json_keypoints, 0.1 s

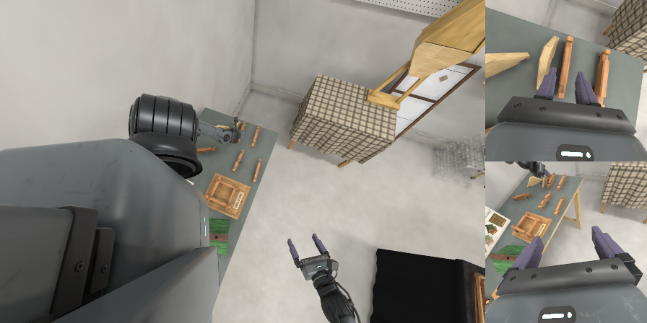R 395 -29 333, -8 81 -58, 100 6 -5, 94. L 214 647 94, 24 60 -76, 93 -37 0, 38. Base. Camera 166 56 1044, 4 36 -93, 99 -11 0
{"right": {"points": [405.0, -126.6, 402.7, 338.6, -32.6, 336.4, 452.2, -25.6, 330.5]}, "left": {"points": [185.7, 574.9, 185.8, 241.3, 635.9, 93.9, 187.4, 657.6, 94.1]}, "base": [0.0, 0.0, 0.000]}

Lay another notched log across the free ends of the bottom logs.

{"right": {"points": [405.1, -126.6, 402.8, 338.7, -32.6, 336.5, 452.3, -25.6, 330.7]}, "left": {"points": [190.2, 587.1, 169.2, 246.5, 647.7, 77.5, 192.7, 669.7, 77.5]}, "base": [0.1, -0.1, 0.000]}
